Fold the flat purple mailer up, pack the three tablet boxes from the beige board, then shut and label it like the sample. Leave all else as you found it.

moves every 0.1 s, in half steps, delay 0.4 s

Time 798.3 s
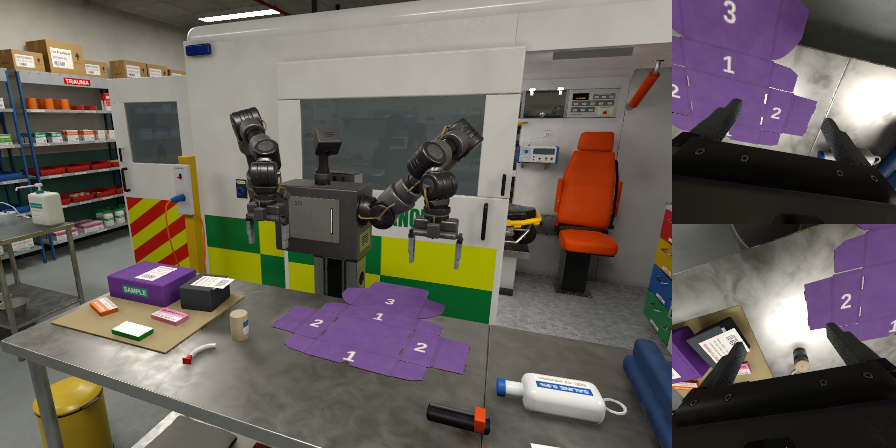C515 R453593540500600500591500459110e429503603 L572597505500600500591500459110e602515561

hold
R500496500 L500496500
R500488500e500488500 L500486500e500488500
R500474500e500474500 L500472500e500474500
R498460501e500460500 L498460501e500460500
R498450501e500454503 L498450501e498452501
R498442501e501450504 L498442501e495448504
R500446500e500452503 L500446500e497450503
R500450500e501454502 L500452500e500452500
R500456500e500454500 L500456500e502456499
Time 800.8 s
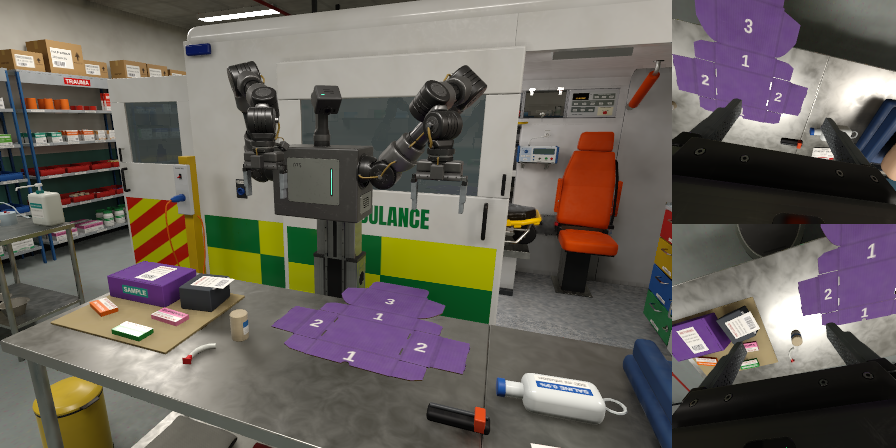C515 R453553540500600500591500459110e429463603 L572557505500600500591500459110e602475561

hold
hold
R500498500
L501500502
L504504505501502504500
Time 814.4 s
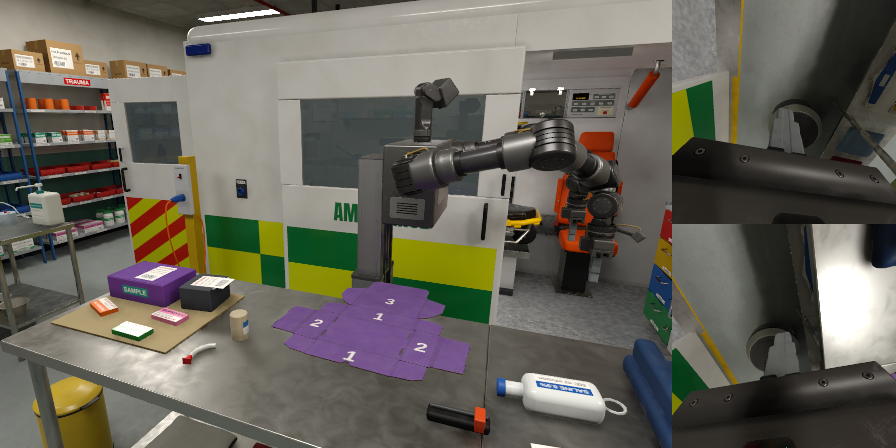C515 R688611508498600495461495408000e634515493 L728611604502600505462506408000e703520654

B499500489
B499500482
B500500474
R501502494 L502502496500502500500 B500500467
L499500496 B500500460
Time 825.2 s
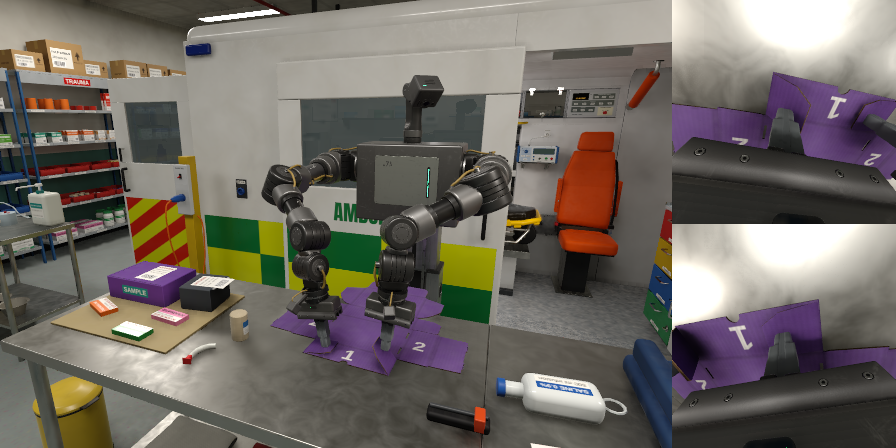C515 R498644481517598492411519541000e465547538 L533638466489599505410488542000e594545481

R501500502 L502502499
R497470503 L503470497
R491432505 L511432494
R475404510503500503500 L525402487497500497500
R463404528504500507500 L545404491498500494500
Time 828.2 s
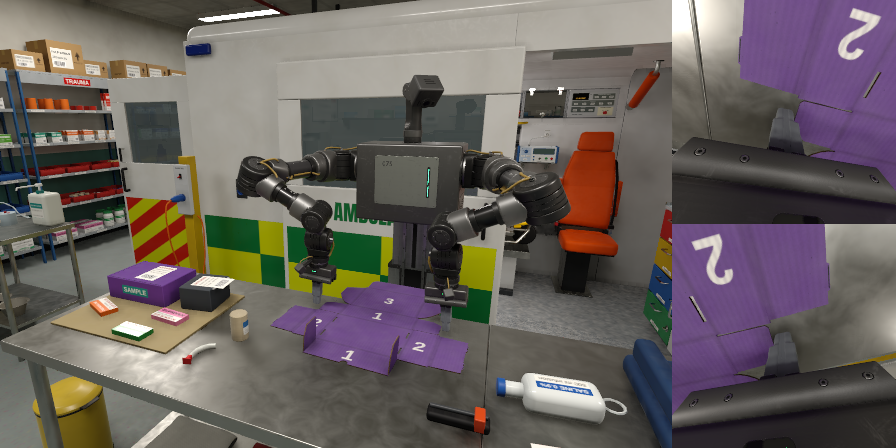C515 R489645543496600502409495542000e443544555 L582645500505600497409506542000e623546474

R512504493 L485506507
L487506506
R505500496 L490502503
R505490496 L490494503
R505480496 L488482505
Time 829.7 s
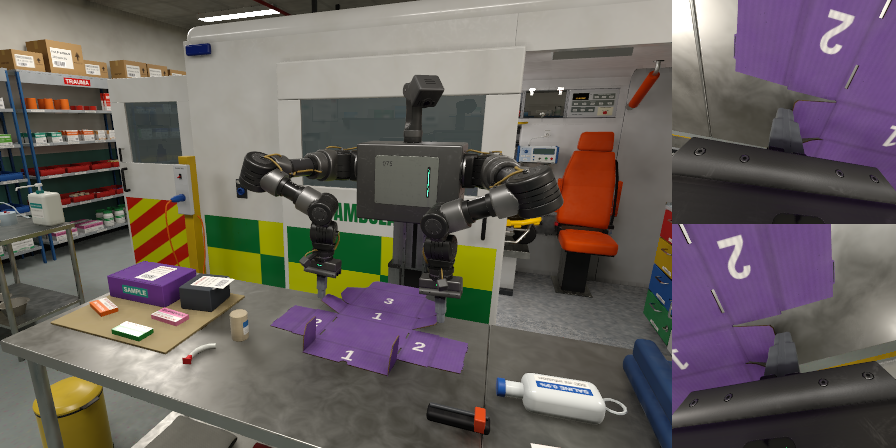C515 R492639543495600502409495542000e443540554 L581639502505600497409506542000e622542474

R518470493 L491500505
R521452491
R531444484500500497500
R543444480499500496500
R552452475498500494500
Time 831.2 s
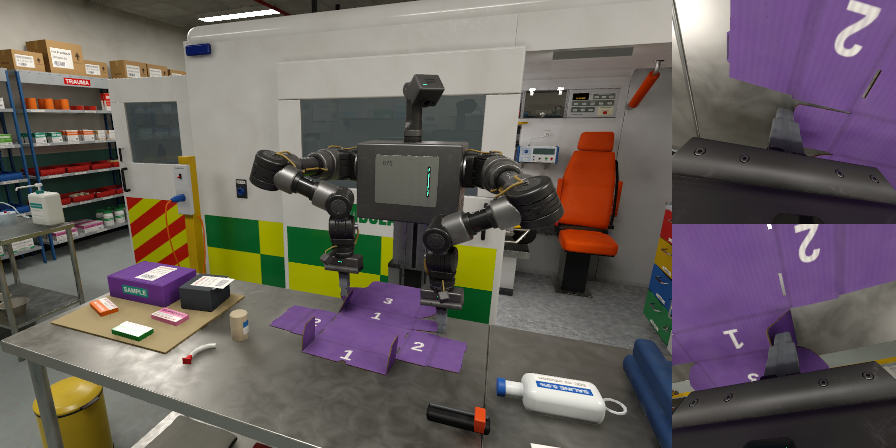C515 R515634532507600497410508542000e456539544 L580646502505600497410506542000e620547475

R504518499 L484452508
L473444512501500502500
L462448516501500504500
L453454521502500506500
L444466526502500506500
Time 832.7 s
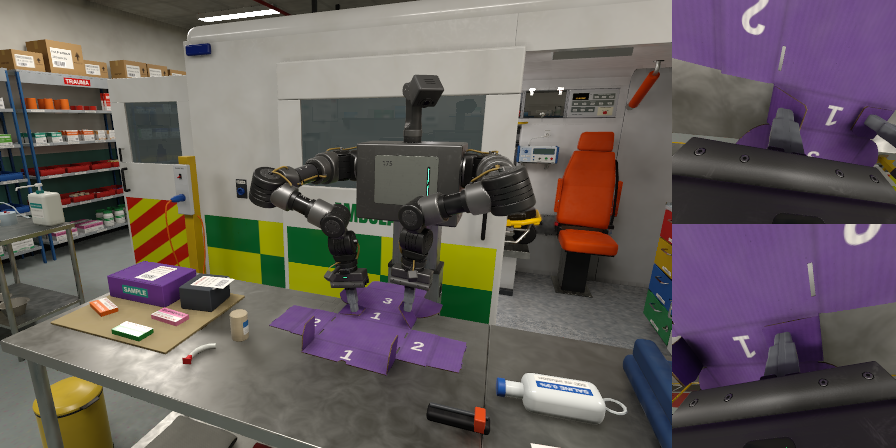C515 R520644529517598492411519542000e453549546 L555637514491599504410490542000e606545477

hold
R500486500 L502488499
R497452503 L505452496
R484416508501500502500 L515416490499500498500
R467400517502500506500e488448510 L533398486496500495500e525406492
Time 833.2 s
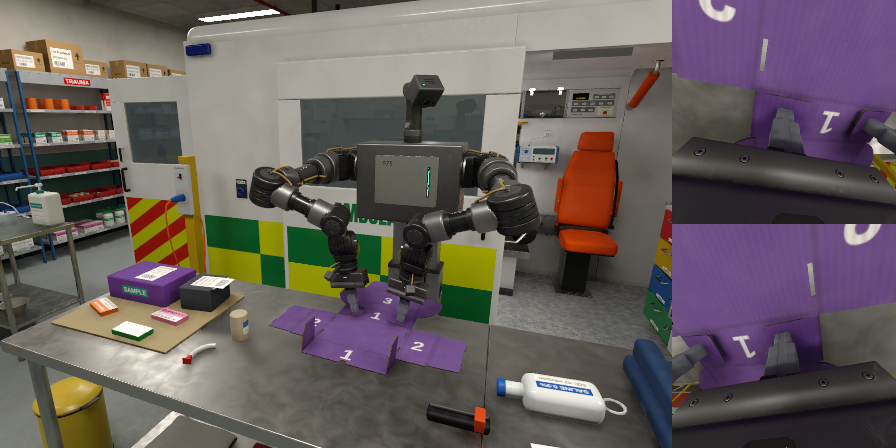C515 R520644529517598491411519542000e453549546 L552644515483598507411481542000e610552477

R443414519505500509500e469414531 L553416469495500491500e542414491
R412448510505500509500e458424543 L564446442495500488500e561438496
R389476498506500511500 L567478418497500487500e573466494
R386496494507500512500 L568496407495500488500e568480498
R384510492507500512500 L567510405495500488500
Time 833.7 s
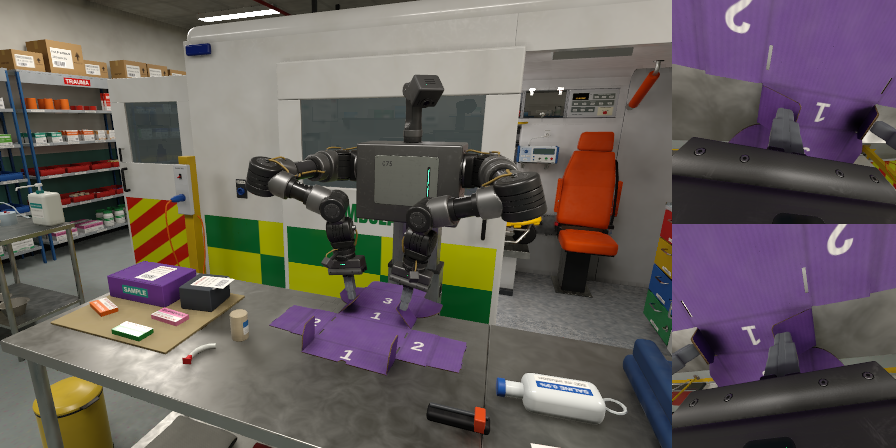C515 R517631531516598492411517542000e451540548 L555631513484598507411483542000e612541476

R386522494505500512500 L568520410495500488500
R391530494505500512500 L565528412495500488500
R390532493505500512500 L565532412493500488500
R390532490505500512500 L562534409493500488500
R390534490505500512500 L562534409494500489500
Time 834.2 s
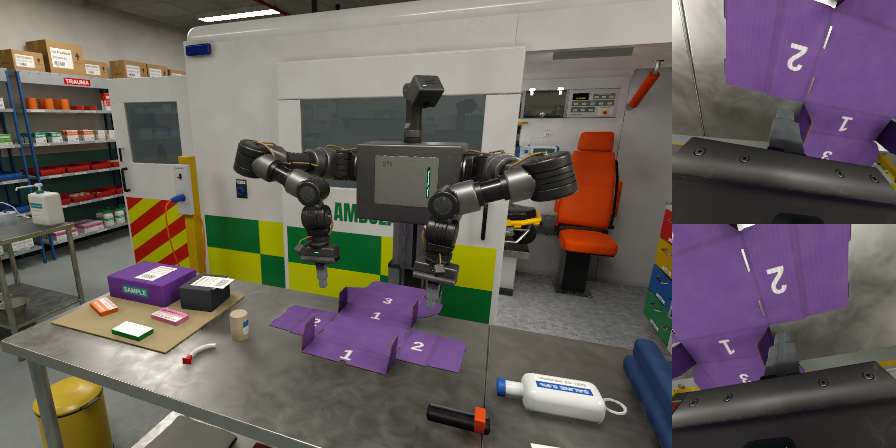C515 R490625531506600498410507542000e437530562 L573625493494600503410494542000e631532475

R414528494503500510500e490508513 L550526429495500491500
R452516498 L530514462
R486502499
hold
L498498501
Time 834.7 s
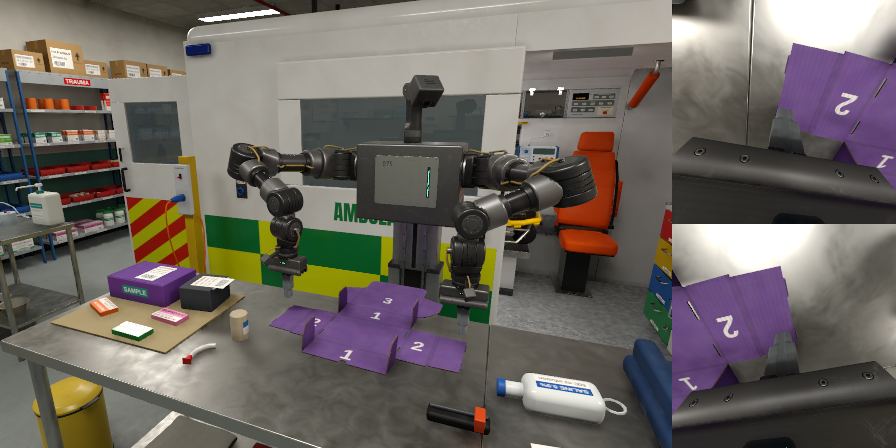C515 R463633529497600502409497542000e432533569 L588633471504600498410504542000e639536475

hold
hold
L497500500
hold
hold
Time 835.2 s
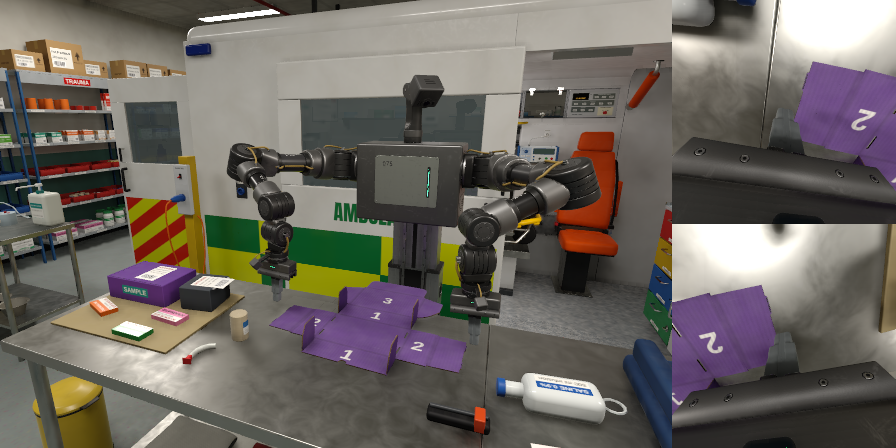C515 R460634529495600502409495542000e432533569 L590634468505600497410506542000e640536475

hold
R498526501 L497526503e489514499
R497550503 L495550504e485528497
R497560503 L494558505
R496546498 L493544501
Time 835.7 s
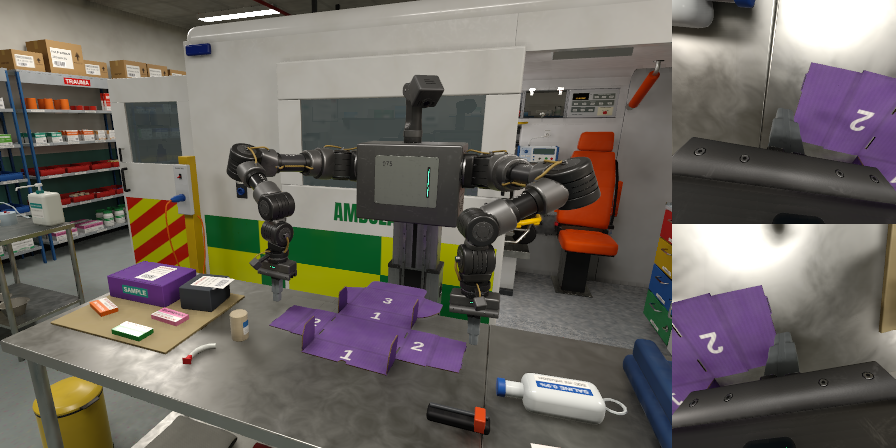C515 R460634529495600502409495542000e432533569 L590634468505600497410506542000e639536475

R500534500 L497534503
R503524500 L497524503
R510514499 L494514505
R513506494 L487506506
R515504493 L484504508
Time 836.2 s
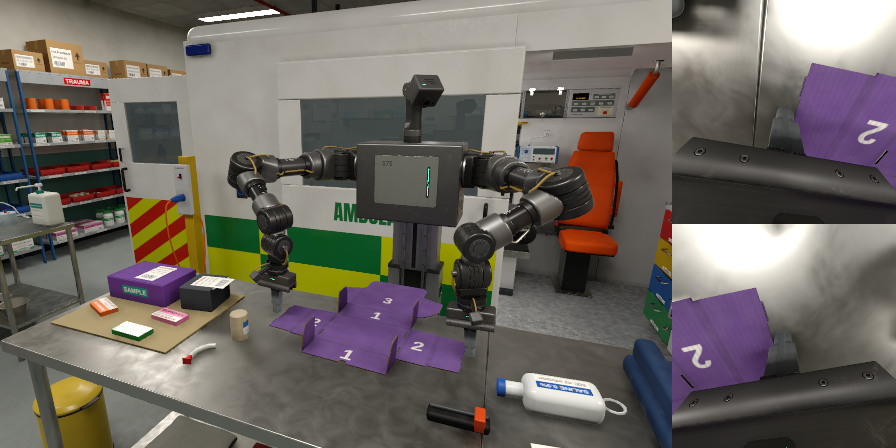C515 R459645529495600502410495542000e432540568 L589645469505600497410506542000e636542474

R515504493 L484504508
hold
hold
R507498496 L493498504
R507490496 L493490504
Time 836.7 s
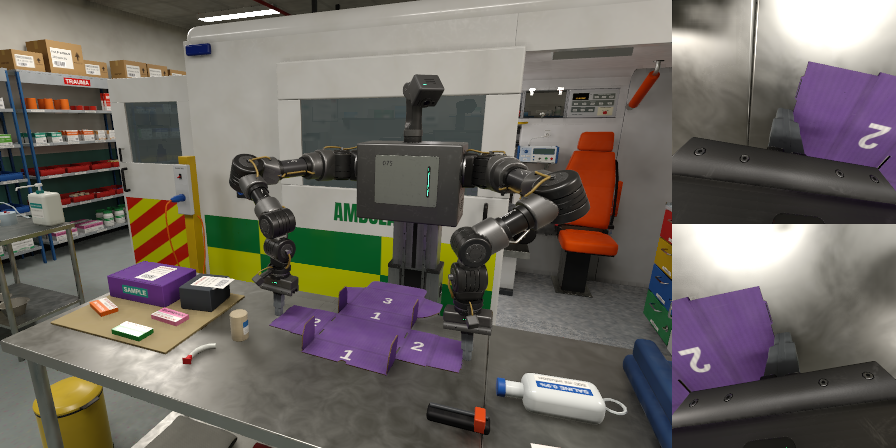C515 R461646528494600502410494542000e434542566 L587646470506600497410507542000e634544474

R509478495 L490478503
R511468494 L489470506
R515462493 L485462507
R519462492 L482462510
R522462489 L476462509
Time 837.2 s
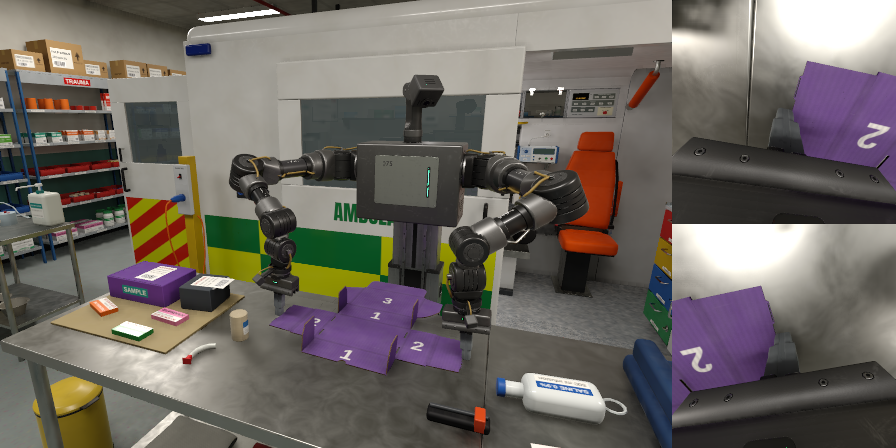C515 R461645528494600502410494542000e434541566 L587645470506600497410507542000e634543474

R522466489 L478466511
R505482496 L494482502
R487502506 L515502493
R475524510 L525524487
R475538510 L524538488
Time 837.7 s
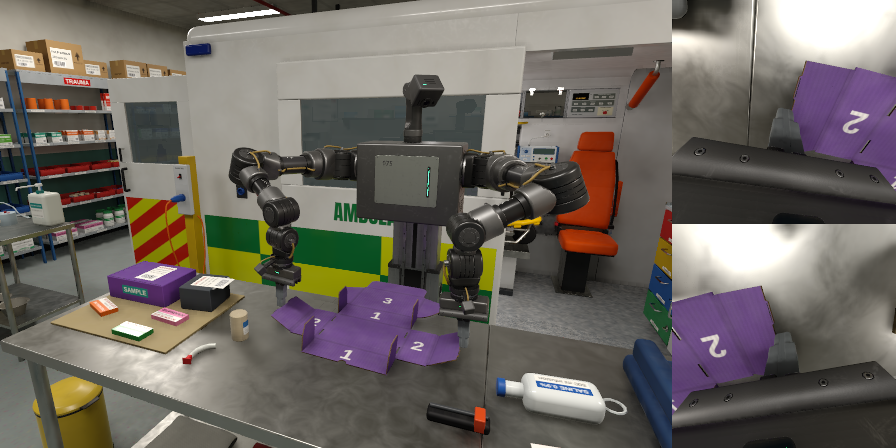C515 R463637527494600502410494542000e434536565 L585637471506600497410507542000e633538474

R484548508e497526503 L515548493e507524499
R495550504 L506550498
R509532495 L493532504
R516512492 L485514507
R519484492 L485500507
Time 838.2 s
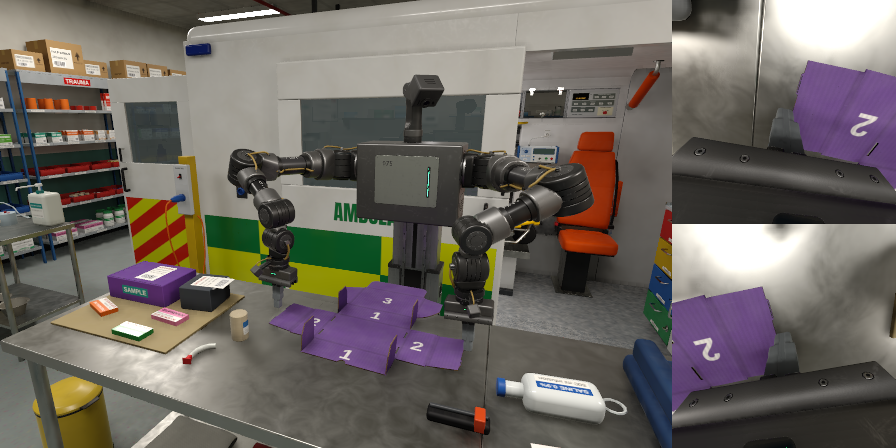C515 R459642529495600502410495542000e432539568 L588642469505600497410506542000e636541474

R518464493
R528448487
R539444481498498494500
R550448476
R558458473496500493500
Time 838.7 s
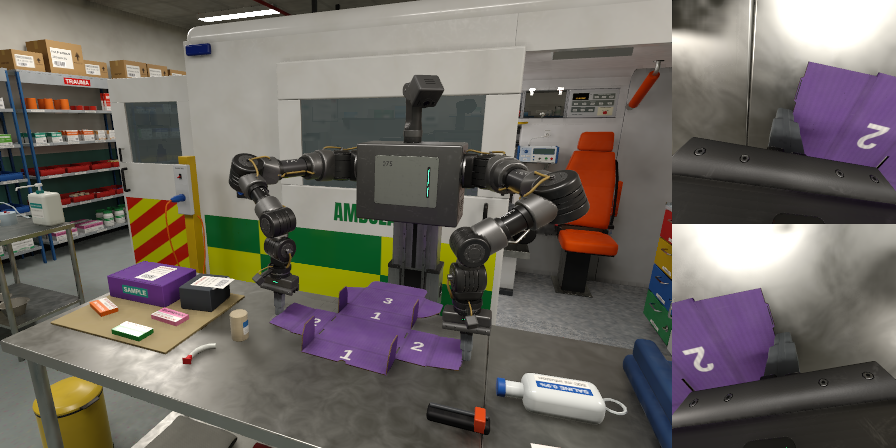C515 R462643528495600502410494542000e434539566 L587646470506600497410507542000e634543474

R567472471496500493500
R568488469498500491500
R565502469498500491500e529502466
R562516472
R559530474498498494500
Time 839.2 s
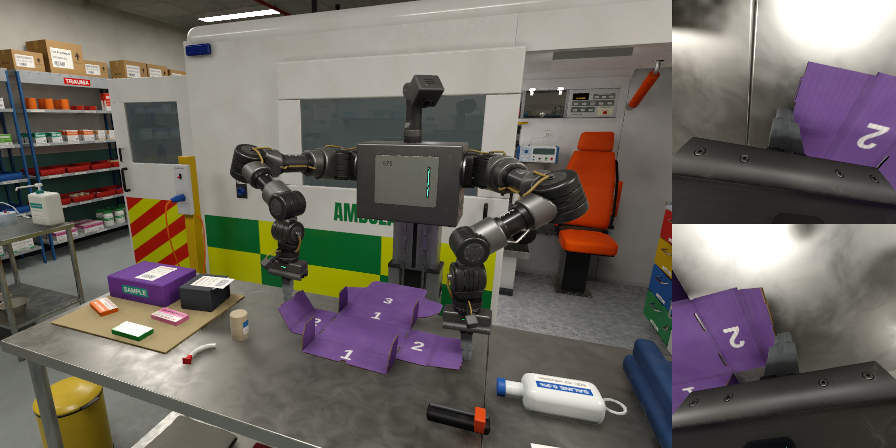C515 R470632524497600501409497542000e436533563 L587646470506600497410507542000e633543474

R552542478496498495500
R539550481496500495500
R527554488496500495500 L498496501
R515544493 L494482502
R506530498 L488464505
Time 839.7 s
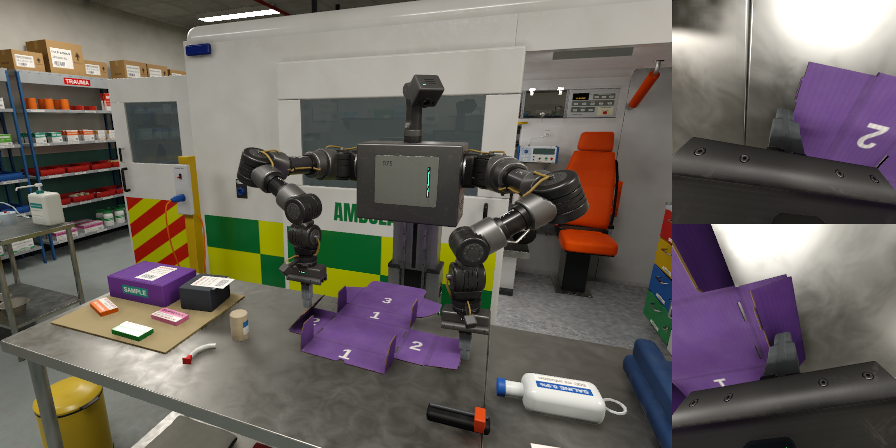C515 R486636516503600499409503542000e445537553 L586646470505600497410506542000e633543474

R503516497 L478450511501500502500
L467446517503500503500
L453450521502500506500
R503504500500500497500 L445458525502500506500
L436472527504500507500
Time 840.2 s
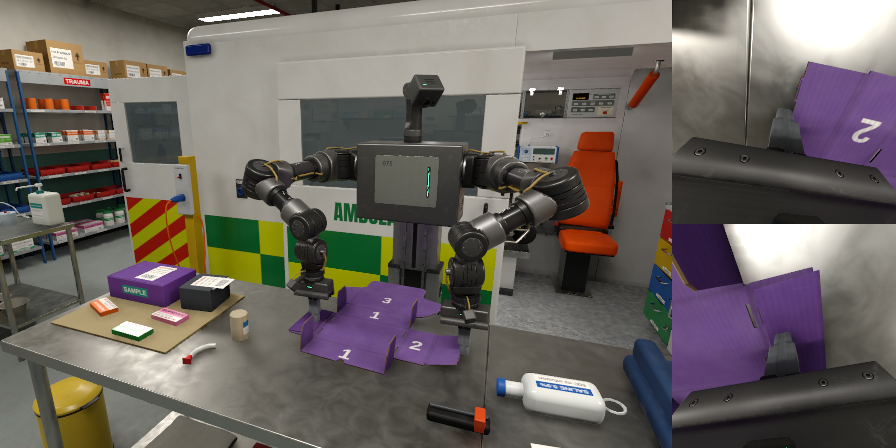C515 R490645515504600498409505542000e447544551 L585640471505600497410506542000e633540474

L433486529
R500504500 L433504529502500506500
L436516530502500506500
L442532527502500506500e453522503
L447544524504500505500
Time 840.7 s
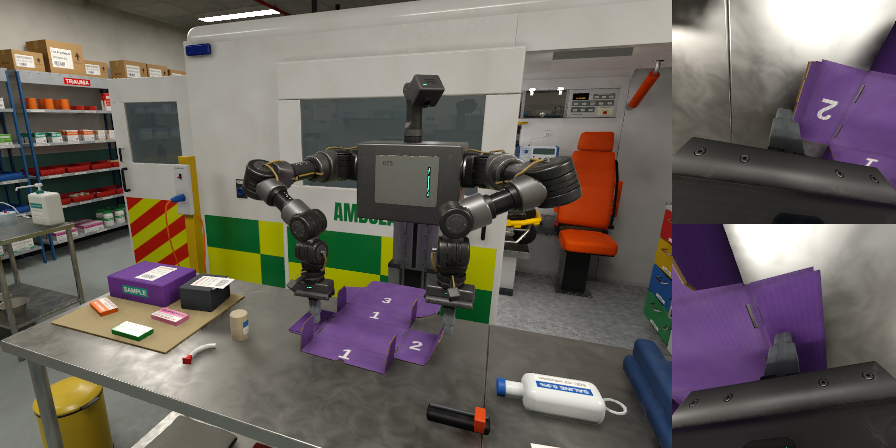C515 R490645515504600498409505542000e447544551 L573631476501600499410501543000e626535474

L462554516504500505500
L473556512
L487546506501500504500
L494532502
L497516500
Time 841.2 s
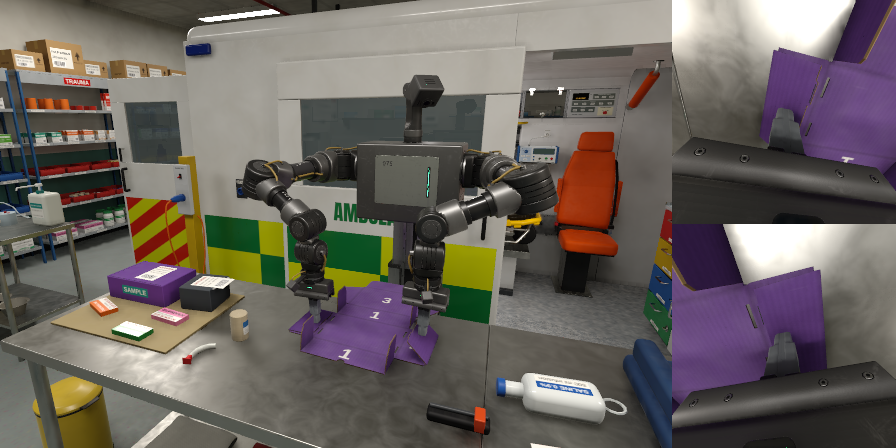C515 R490645515505600497409506542000e447544551 L559638483497600501410497543000e615541475

R498498501 L502502499
R493470504503500503500 L507472496499500496500
R484440508504500507500 L516442492496500493500
R464430517 L536430483
R449444527e465450537 L552442478
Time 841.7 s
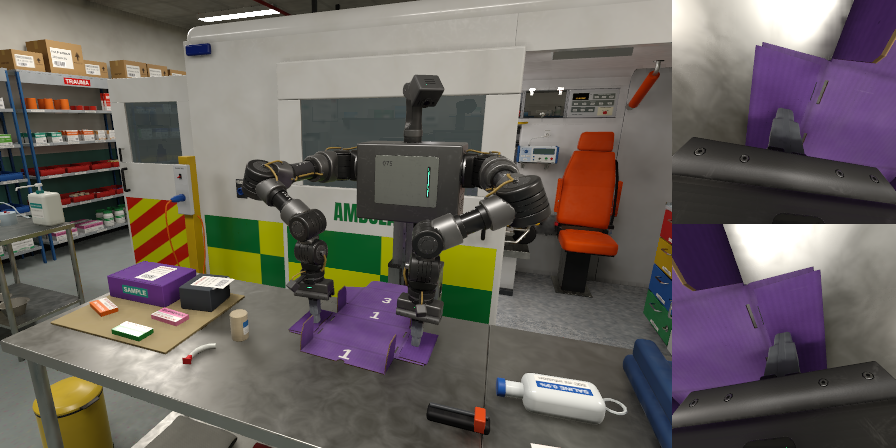C515 R490645515505600497409505542000e447544551 L558645483495600502410495543000e614546476

R436466532 L565464472
R436484530 L564484470
R447506524504500505500 L554506474498500494500
R463522515505500509500 L536520481497500490500
R481520508505500509500 L518520490497500490500
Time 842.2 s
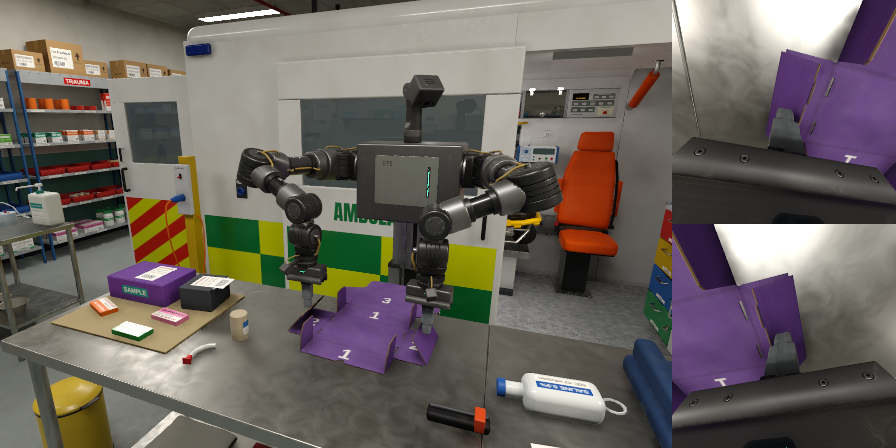C515 R481632519502600499409502542000e441534557 L567632479498600500410499543000e622537475

hold
hold
hold
hold
hold
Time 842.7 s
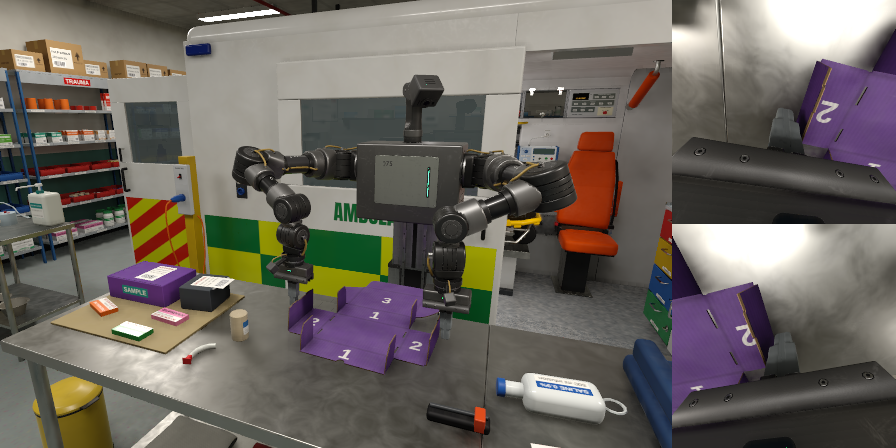C515 R473634522497600501409497542000e439534560 L575635475504600498410504543000e626537474

L501500502
hold
L501500502
hold
hold
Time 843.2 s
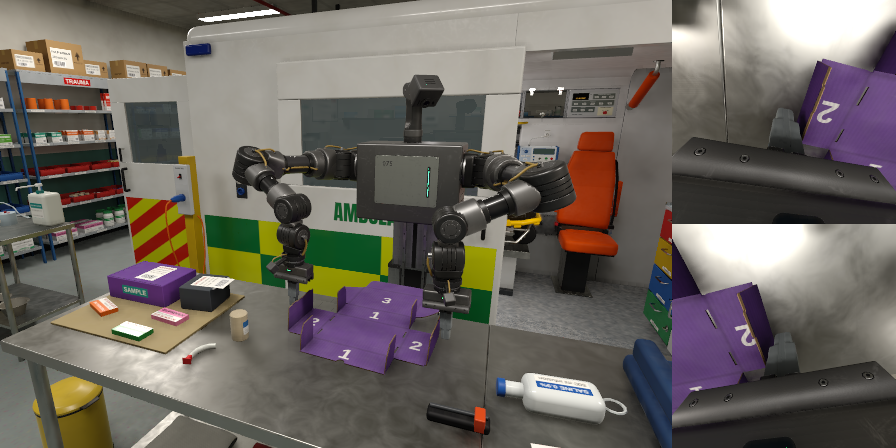C515 R473634523497600501409497542000e439534560 L575635475504600498410504543000e626537474

hold
R498532501501500502500 L496532501499500498500e484516500
R498560501503502503500 L493558504e473534499
R503566500 L488564505
R511544494 L484544503499500498500
R515524496 L487526506
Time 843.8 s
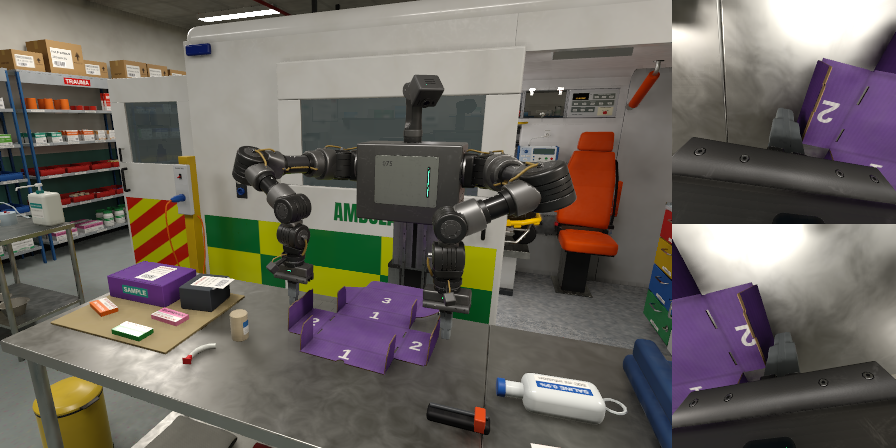C515 R473634523497600501409497542000e439535559 L575635475504600498410504543000e625538474

R513512497 L491512508
R512504495 L491504508
R515502493 L486504509
R515502493 L484504508
R513502494 L485504507
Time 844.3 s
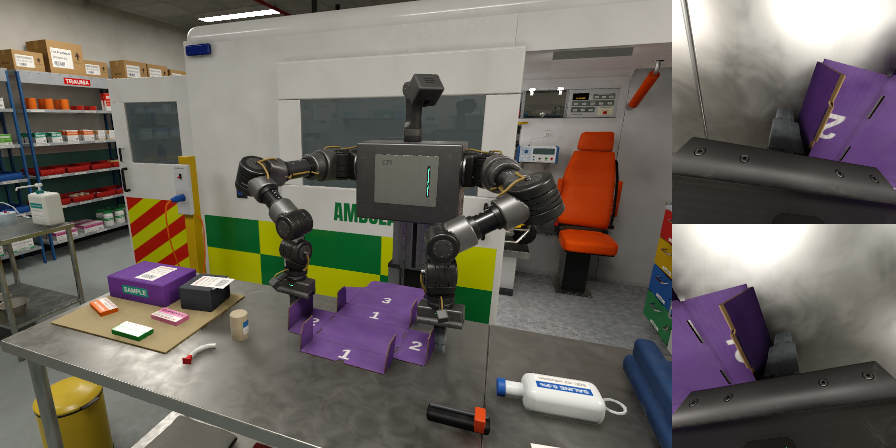C515 R474646522496600503410495543000e442542556 L572646476505600498410506543000e620545475

R509502495 L487504506
R507502496499498498500
R507498496 L488498505
R507490496 L491492505
R507480496 L488482505
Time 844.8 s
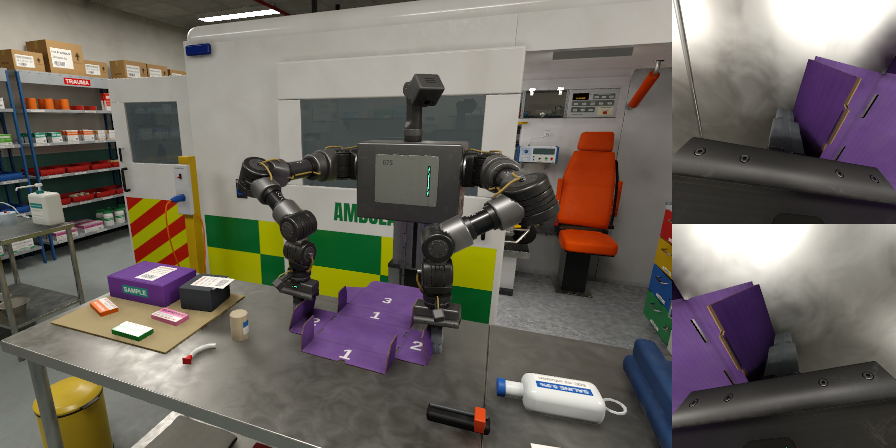C515 R476646521495600503410494543000e444543554 L571646477506600497410507542000e617545475

R511470494 L489472506
R515464493 L485464507
R521460491 L481460511
R527460488 L472460513
R531464484 L467464514
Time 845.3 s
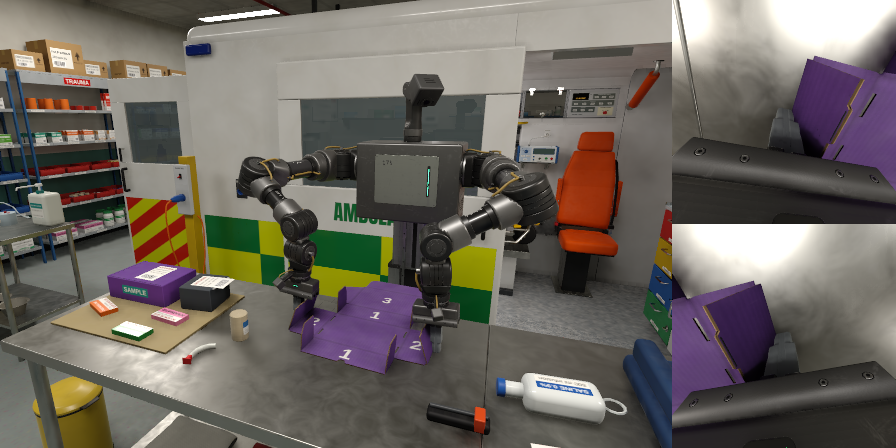C515 R476644521494600503410494542000e443541554 L570644478507600497410507542000e617543475

R536472483 L464472517
R539480481 L460478518
R545486479 L455486521
R546490477 L453490521
R539500481 L460500518
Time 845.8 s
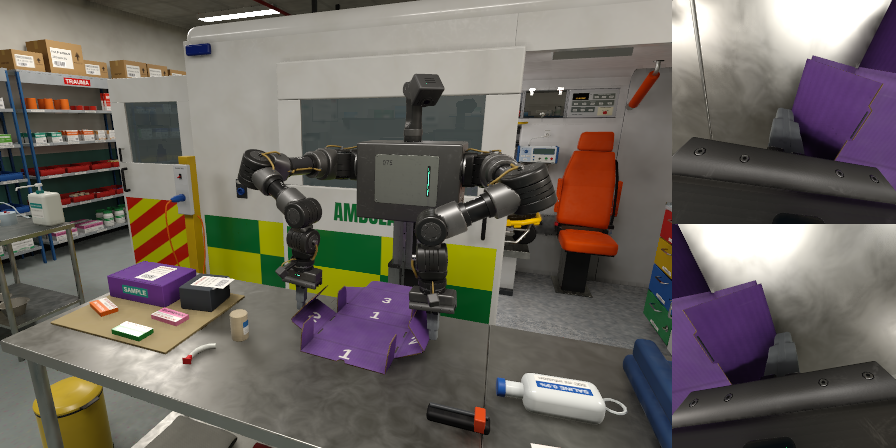C515 R480635520494600503410493542000e446535552 L567635479507600496410508542000e614537475

R514510491 L483508504
R475504508e483494517 L521502488
R450492524 L552492478e555488491
R436474535 L569476471e570474491
R439454533499506498520 L564460465e569454495
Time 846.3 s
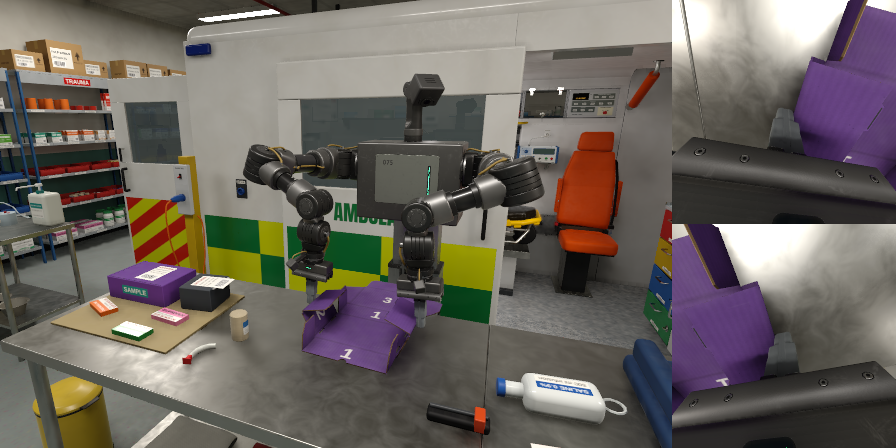C515 R488631516495600502409494542000e450534549 L559631483506600497410507543000e608536477

R469434516497532497500 L525462445503500503500e538462499
R507422496496564495539 L479470424502500506500e500476503
R539428481496582493500e513450500 L446482410504500507500e464492504
R554446474498586491532e523460486 L436490410502500506500
R567468468498588491500e534476472 L425496419
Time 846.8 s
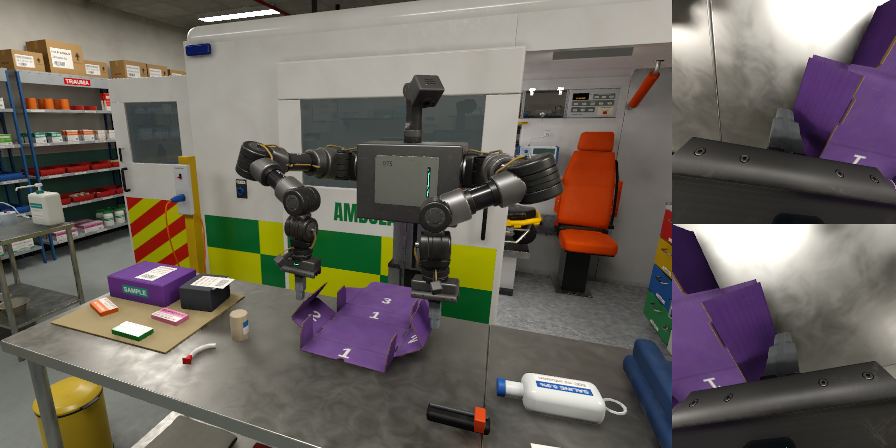C515 R476626522496600502411496545005e440527559 L571627476505600497410506543000e622530475

R577488464501588492523 L417506431
R581498463501588492500 L409514443501500502500
R582502461501586492520 L403518456
R583510459501582492500 L397522476502500506500
R585522461501574492508 L398524499502500509500
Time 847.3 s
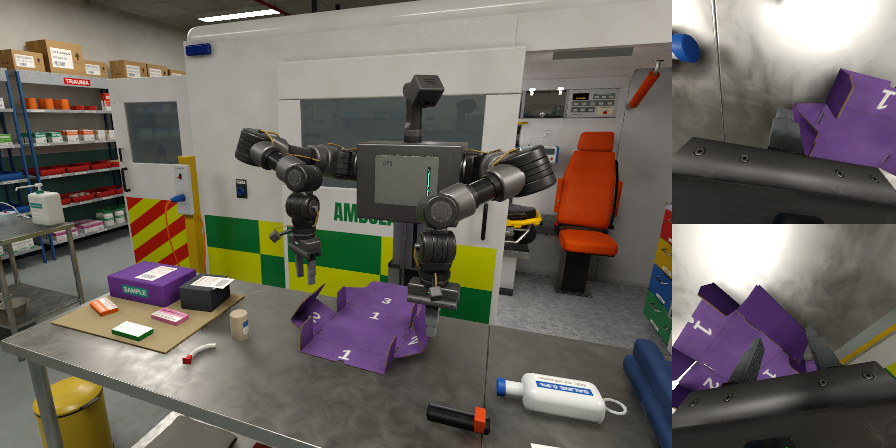C515 R485612517502600499452501588058e444520558 L559623458501600500409501543000e612529477

R586546462501556492500 L431518508
R586566462499538493506 L470508507
R585580461499524496500e568564451 L496502501498500501500
R579576463499520496500e565556459
R553552476e544536474
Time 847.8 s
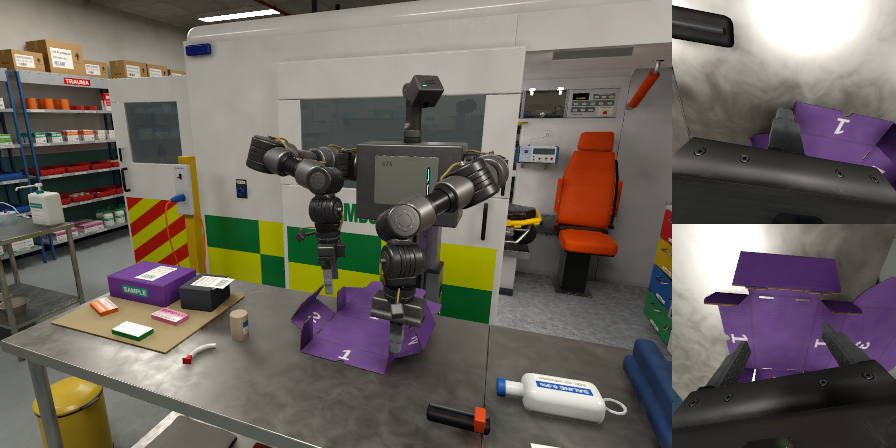C515 R504614508508600497520501598098e455526546 L536627449497600502410497542000e584538486

R521524491499506498500e518518490
Re499502498
hold
hold
hold
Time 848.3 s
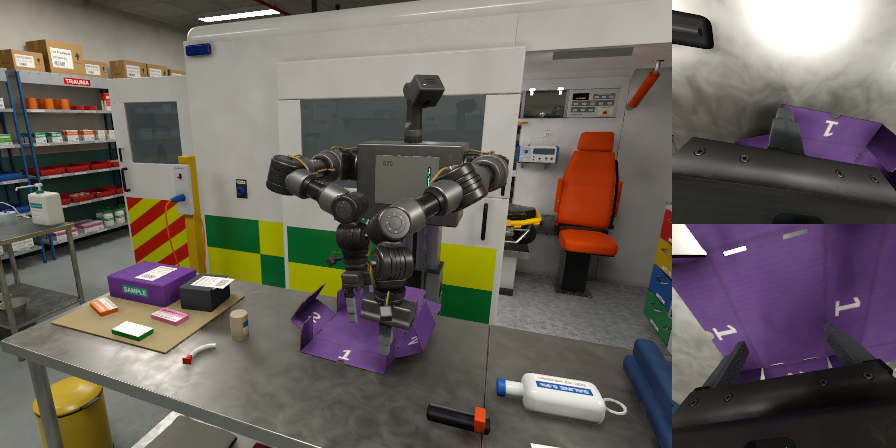C515 R524630499511599495542500591104e469539536 L533629450496600502410495543000e580540488

hold
L504500499
hold
hold
L500500500
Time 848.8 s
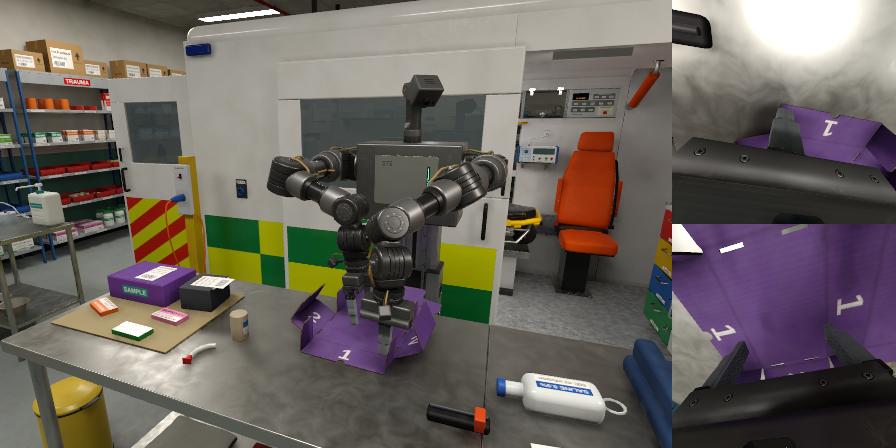C515 R523631499511599495542500591104e470540536 L532628450496600502410495543000e580540488

hold
hold
R500530500 L500510500
R500558500 L498518501
R498570501 L498526501
R499552498 L499526498
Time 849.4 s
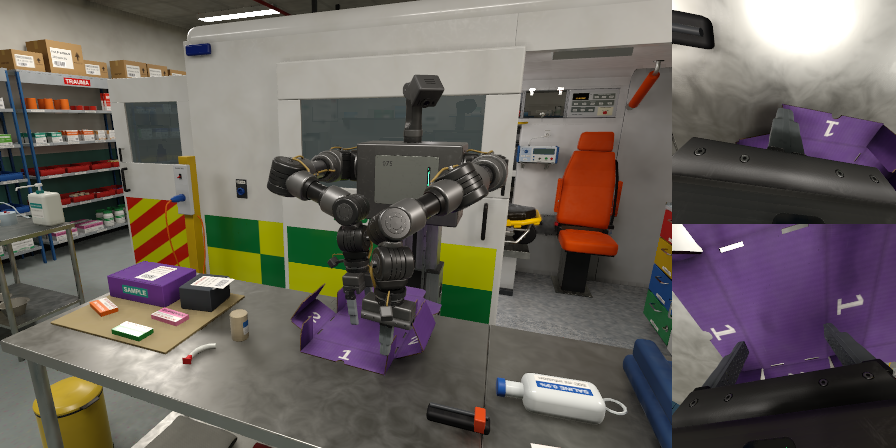C515 R523631499511599495542500591104e470540536 L533629450496600502410495543000e581540488

R500534500 L499526498
R501524502 L498524501
R501518502 L498522501
R500516500 L500524503
R500514500 L504516507
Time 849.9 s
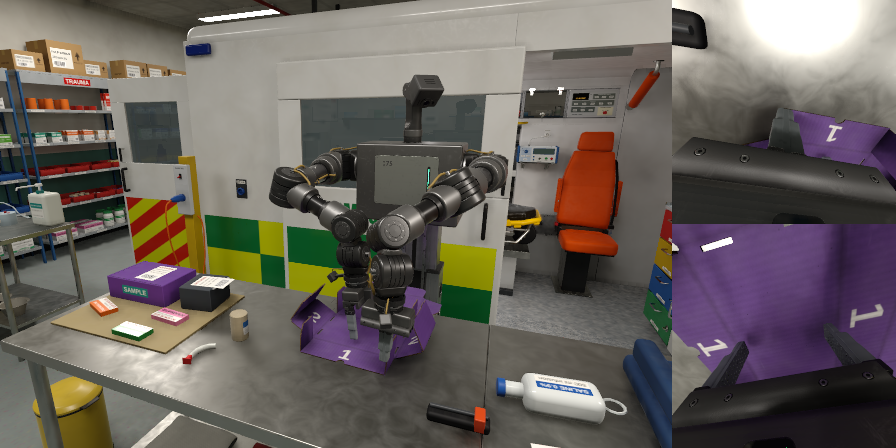C515 R523643499511599495542500591104e471549535 L532634449496600502410495543000e579544489

R500518500 L507508515
R500520500 L508502516
R500524500 L507500515
L506498513
R499526498 L506496513
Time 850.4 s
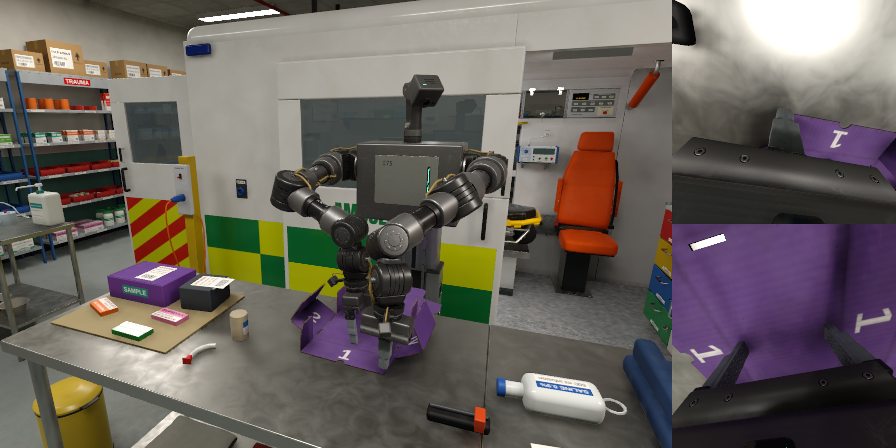C515 R523645499511599495542500591104e471550535 L533638451496600502410496543000e580547488

R499528498 L506492516
L508490516
L508488519
L509488521
L511488522
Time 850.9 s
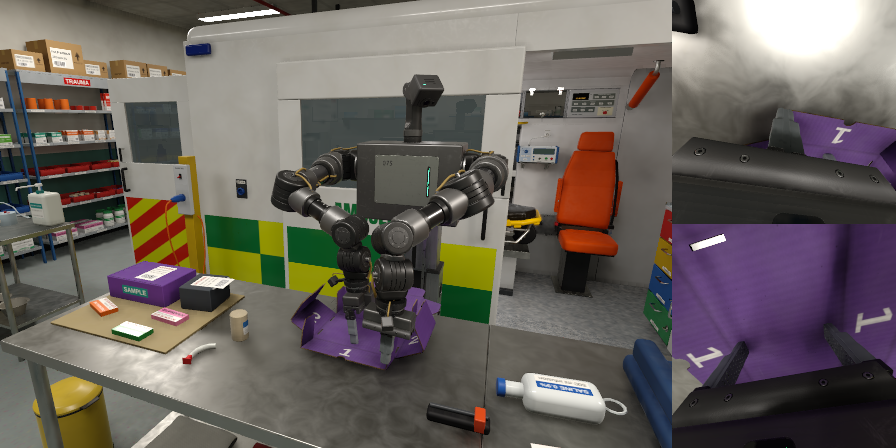C515 R523645499511599495542500591104e472550535 L534636454495600500410495543000e585544485

L512488524
L512488527
L513488531
L515490537
L518494540
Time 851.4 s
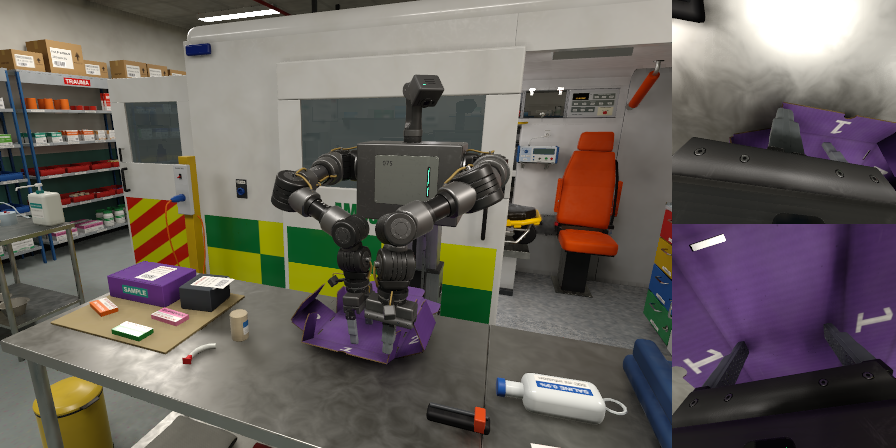C515 R523645499511599495542500591104e472550535 L535631458495600500410495543000e590539483

L519498544
L520502546
L520508546
L519512544
L516516538
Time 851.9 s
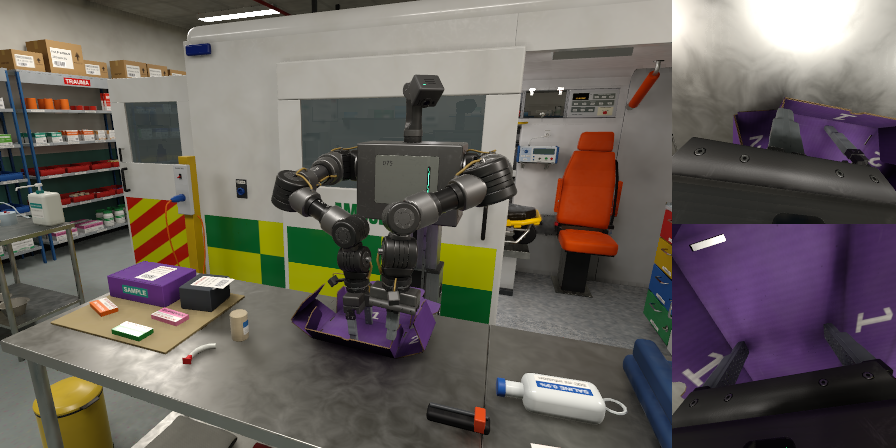C515 R523645499511599495542500591104e472550535 L539627465495600500410496543000e595536481

L513516531
L508514516
R499526498 L505504509
R499516498 L512472511
R499508498 L520440525
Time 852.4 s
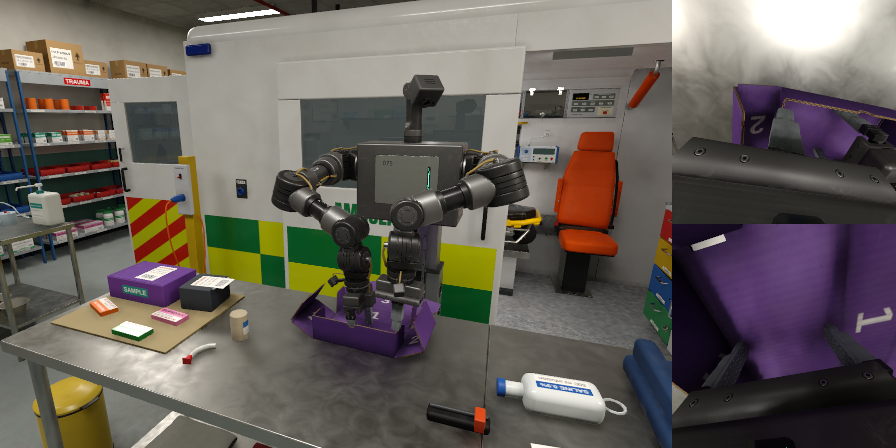C515 R523645499511599495542500591104e472550535 L543628476495600501410496543000e602536478

R499506498 L534444553e531446497
L543476583e526454499
L550502601e522478498
L549508605e513496497
L549508605e506506498
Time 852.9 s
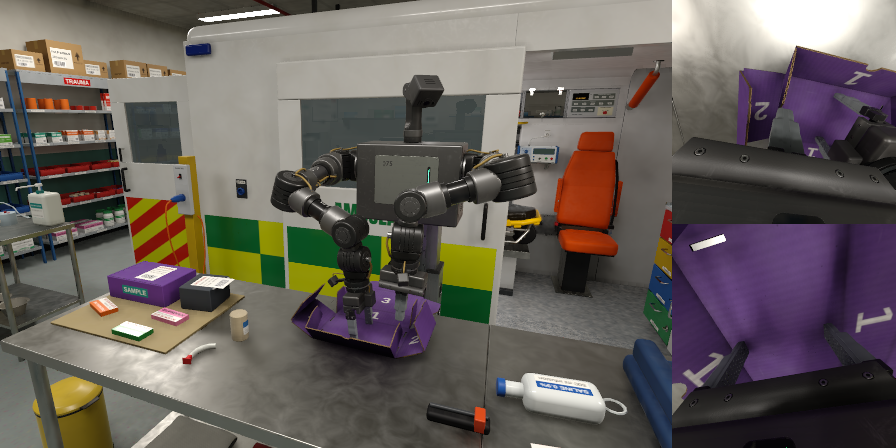C515 R523645499511599495542500591104e472550535 L546621480495600501410495543000e606533478

L550512604e494510499
L549526600e483522501
L545542595
L541562583
L532570567
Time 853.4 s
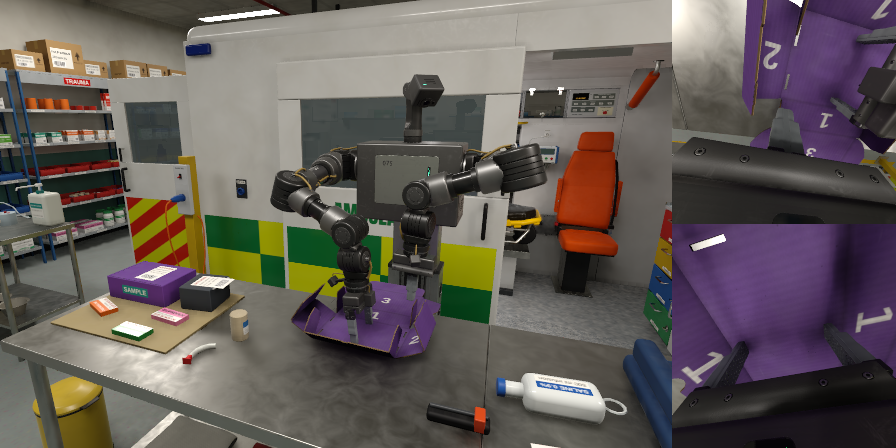C515 R523645499511599495542500591104e471550535 L559621507495600501410495543000e610528477

L519550539
L508524516
hold
hold
hold
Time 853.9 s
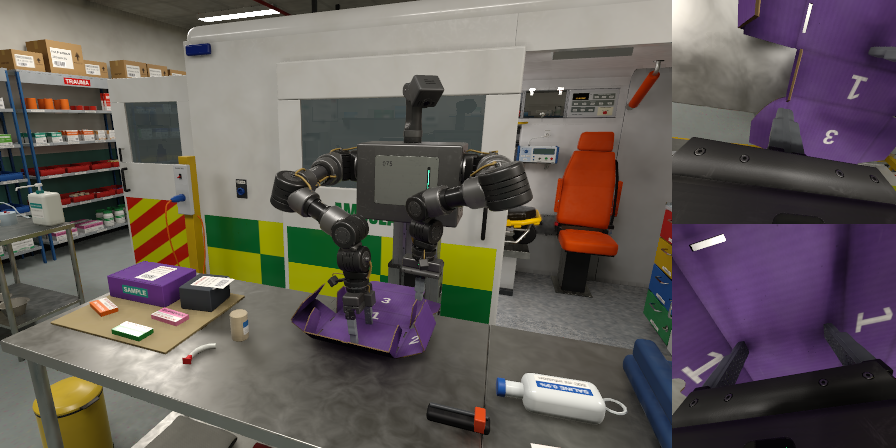C515 R523645499511599495542500591104e471551535 L568633525496600502410495543000e603538478

hold
hold
L496500498
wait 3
R499512498 L493518495
R499516498 L488532492
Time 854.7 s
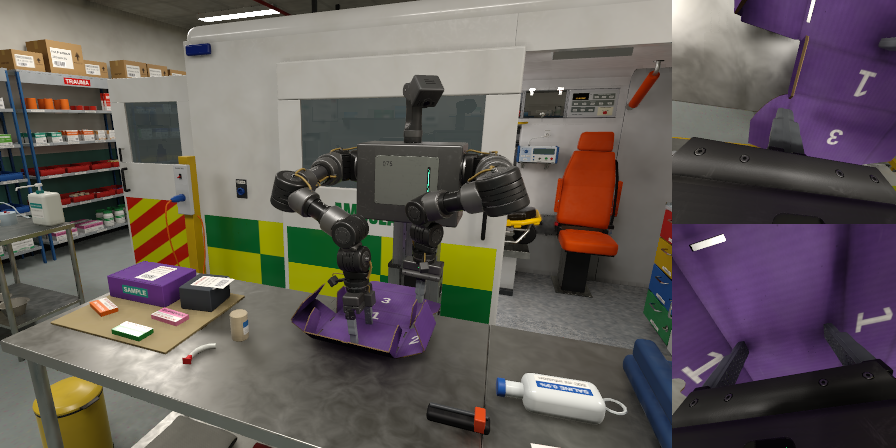C515 R523645499511599495542500591104e471550535 L568634525496600502410495543000e602541478

R499522498 L487530487
R499526498 L489514483
L491502479
R499528498 L491500479
L492496481504498499500
L491492479506498498500
